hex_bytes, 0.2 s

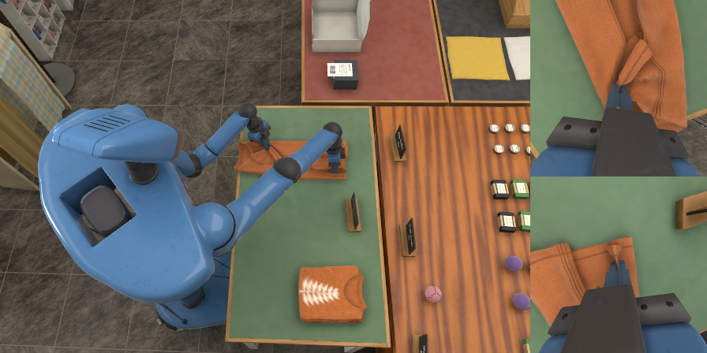R 221 1673 825, 12 95 -28, -5 -27 -96, 3. L -71 1664 946, 30 94 -18, -55 2 -83, 3. Base. Camera 1699, -4 90 43, 100 5 0

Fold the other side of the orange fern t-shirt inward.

800800800800800800FFF80B7E184A7F17FD81AFED800800800
